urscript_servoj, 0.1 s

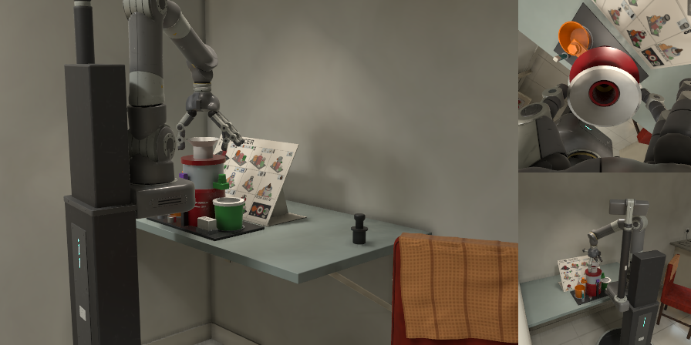R joints -34 -5 2 125 -19 72 58, 353 217 1015, -1 0 -100, 74 -67 -1, 122, tips 0 -74 176, 30 124 157, 0 71 178, -30 124 157. Torso joints 675. Base. Camera -757 -1759 1317, 55 82 -17, 83 -56 -1
servoj([-0.5904, -0.0953, 0.0387, 2.1782, -0.3324, 1.2480, 1.0172])
rq_move(51)
set_thumb([0.000, -0.074, 0.176])
set_index([0.030, 0.124, 0.157])
set_middle([0.000, 0.071, 0.178])
set_ring([-0.030, 0.124, 0.157])
set_torso([0.675])
set_base([0.000, 0.000, 0.0000])

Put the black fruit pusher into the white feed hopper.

servoj([-0.5901, -0.0993, 0.0389, 2.1727, -0.3361, 1.2595, 1.0132])
rq_move(52)
set_ring([-0.030, 0.125, 0.157])
set_base([0.000, 0.000, 0.0005])
